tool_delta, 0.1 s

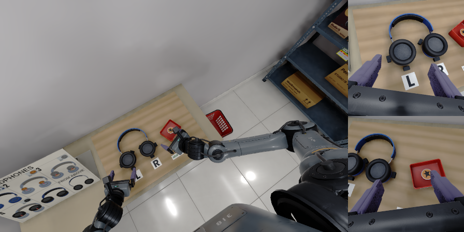R -22 781 180, -54 74 39, 59 0 81, 94. L -243 789 12, -8 74 67, 99 0 11, 94. Base. Camera 938, 0 93 36, 100 0 0

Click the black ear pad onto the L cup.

R500500500500500500500 L495502484500500500500 B500500500
